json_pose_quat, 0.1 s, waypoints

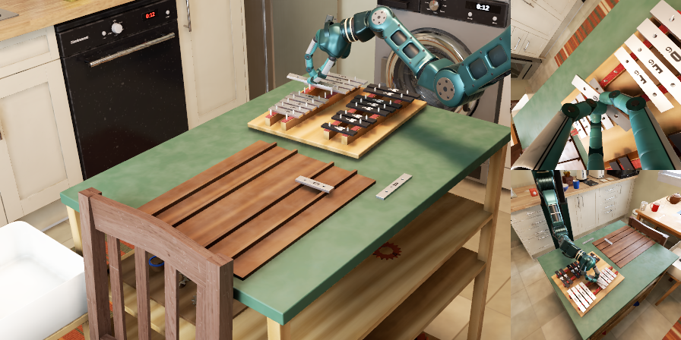R 696 233 107, 39 39 -83, -56 -62 -55, 11, tips 0 10 142, 13 8 152, -15 8 152. Base. Camera -891 1003 802, 82 -31 -48, -38 -92 -5
{"arm": {"position": [0.696, 0.233, 0.107], "rotation": [0.266, -0.892, 0.346, -0.115], "gripper": 0.011, "thumb": [0.000, 0.010, 0.142], "index": [0.013, 0.008, 0.152], "middle": [-0.015, 0.008, 0.152]}, "base": [0.000, 0.000, 0.000]}

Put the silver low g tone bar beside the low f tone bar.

{"arm": {"position": [0.708, 0.215, 0.101], "rotation": [0.234, -0.892, 0.371, -0.110], "gripper": 0.000, "thumb": [0.000, 0.010, 0.143], "index": [-0.011, -0.006, 0.136], "middle": [0.010, -0.006, 0.135]}}
